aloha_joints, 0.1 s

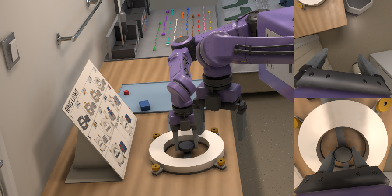R joints 73 29 95 103 -71 -109 33, 451 -50 34, 1 0 -100, -97 26 -1, 54. L joints 152 57 40 102 84 111 -139, 472 328 280, 0 0 -100, -72 69 0, 94. Torso joints 652. Base. Camera 855 1316 868, -19 -89 -41, -96 26 -12
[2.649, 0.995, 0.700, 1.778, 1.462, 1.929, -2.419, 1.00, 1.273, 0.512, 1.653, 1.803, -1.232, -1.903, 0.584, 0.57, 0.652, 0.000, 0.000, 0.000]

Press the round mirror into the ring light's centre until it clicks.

[2.648, 0.995, 0.700, 1.778, 1.462, 1.928, -2.418, 1.00, 1.273, 0.513, 1.656, 1.798, -1.223, -1.902, 0.576, 0.69, 0.652, 0.000, 0.000, 0.000]
